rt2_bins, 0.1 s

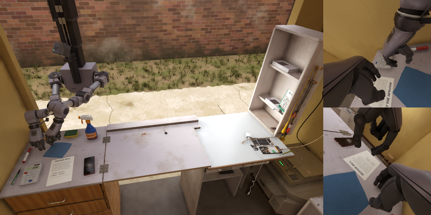R 744 -76 112, 2 -2 -100, 92 39 1, 32, tips 15 23 125, 23 70 125, 5 70 125, -11 40 66, -27 38 59. L 755 32 173, 2 2 -100, -82 57 0, 32, tips 15 -23 124, 23 -70 125, 5 -70 125, -11 -40 67, -27 -37 60. Base. Camera 1709 705 1086, -82 4 -57, 4 100 0

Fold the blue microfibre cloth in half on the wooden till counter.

0 128 128 128 128 128 128 170 128 128 128 128 128 128 128 128 128 128 128 128 128 128 128 128 128 128 128 128 128 170 128 128 128 128 128 128 128 128 128 128 128 128 128 128 128 128 128 128
